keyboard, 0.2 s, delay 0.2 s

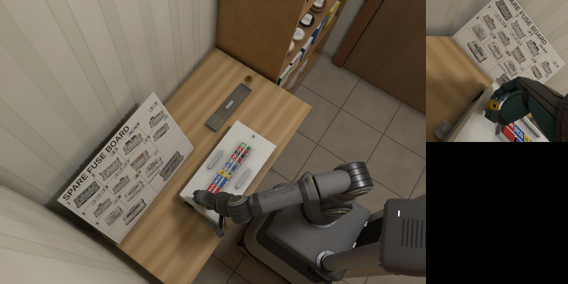R 1 1200 259, -3 100 2, -81 -4 58, 18, tips 13 23 104, 20 54 105, 6 54 105. Base. Camera 1290, 2 93 37, 100 -3 0

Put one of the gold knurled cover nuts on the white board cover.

> a1 f4 w1 x15
